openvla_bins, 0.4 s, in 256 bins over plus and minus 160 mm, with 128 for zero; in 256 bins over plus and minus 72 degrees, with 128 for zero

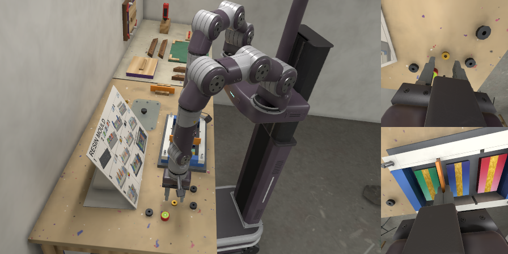R -25 50 1289, -10 78 62, 4 -62 78, 5. L -59 257 1074, -11 78 62, 99 12 3, 44. Base. Camera 922, 11 -78 -62

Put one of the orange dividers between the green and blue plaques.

127 135 133 128 128 128 1 128 128 128 128 128 128 121 128 128 128
